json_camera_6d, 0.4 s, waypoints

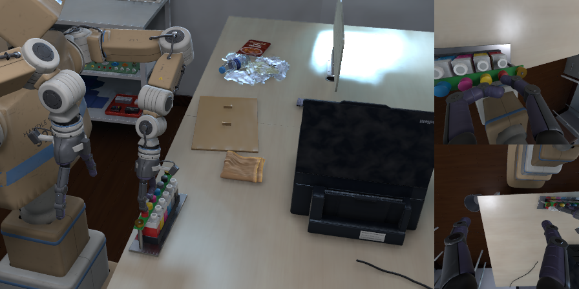R -295 97 1137, -2 84 55, 25 -53 81, 126, tips 0 -74 146, 0 74 147. L -201 178 1499, -10 97 22, -22 20 -95, 0, tips 0 -3 142, 0 -12 109. Base. Camera 1094, 2 -84 -55
{"right": {"position": [-0.295, 0.097, 1.137], "rotation": [-0.968, -0.155, 0.199, 0.251, -0.526, 0.813], "gripper": 0.126, "thumb": [0.000, -0.074, 0.146], "index": [0.000, 0.074, 0.147]}, "left": {"position": [-0.201, 0.178, 1.499], "rotation": [0.970, 0.147, -0.196, -0.223, 0.197, -0.955], "gripper": 0.000, "thumb": [0.000, -0.003, 0.142], "index": [0.000, -0.012, 0.109]}, "base": [0.000, 0.000, 0.000]}

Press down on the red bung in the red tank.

{"right": {"position": [-0.293, 0.097, 1.138], "rotation": [-0.968, -0.156, 0.198, 0.251, -0.525, 0.813], "gripper": 0.126, "thumb": [0.000, -0.074, 0.146], "index": [0.000, 0.074, 0.147]}, "left": {"position": [-0.198, 0.168, 1.498], "rotation": [0.969, 0.150, -0.194, -0.222, 0.208, -0.952], "gripper": 0.000, "thumb": [0.000, 0.001, 0.148], "index": [0.000, -0.012, 0.109]}, "base": [0.000, 0.000, 0.000]}
